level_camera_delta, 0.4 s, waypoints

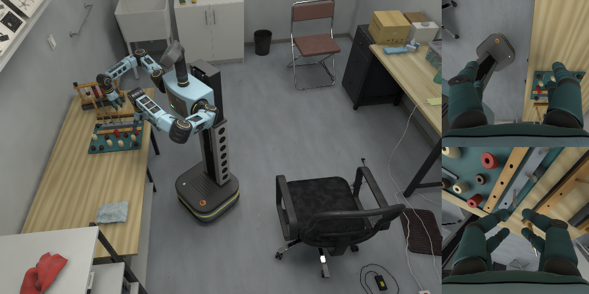R -766 1294 1596, 7 100 6, -65 0 76, 20, tips 18 -18 131, 19 18 131, -19 18 131, -19 -18 131. L -465 1135 1203, 0 100 0, -100 0 -8, 112, tips 19 66 131, 19 -66 131, -19 -66 131, -19 66 131. Base. Camera 2262, -4 74 68, 100 5 0

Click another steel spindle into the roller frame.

R503611498499500500499i500500500m500500500r500500500 L500500500 B500500500
